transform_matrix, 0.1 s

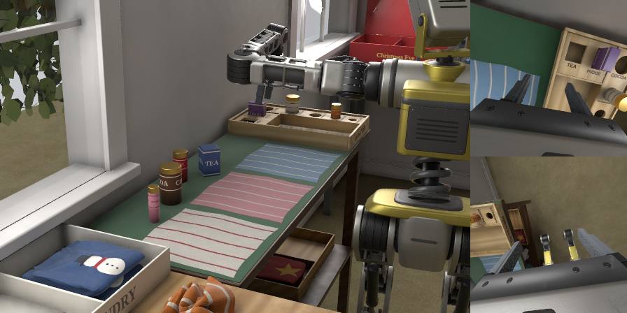R 466 14 271, 0 0 -100, 0 -100 0, 110. L 324 536 146, 2 17 -98, 100 -10 0, 69. Base. Camera -1630 16 678, 90 28 -34, 30 -95 1
right matrix: 1.000 0.000 -0.001 0.466 0.000 -1.000 0.001 0.014 -0.001 -0.001 -1.000 0.271; gripper: 0.110
left matrix: 0.097 0.995 0.019 0.324 0.980 -0.099 0.175 0.536 0.176 0.002 -0.984 0.146; gripper: 0.069
base: 0.000 0.000 0.000

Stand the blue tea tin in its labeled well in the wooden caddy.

right matrix: 1.000 0.000 0.000 0.466 0.000 -1.000 0.000 0.014 0.000 0.000 -1.000 0.271
left matrix: -0.052 0.999 -0.007 0.274 0.983 0.053 0.176 0.547 0.176 0.002 -0.984 0.142; gripper: 0.071
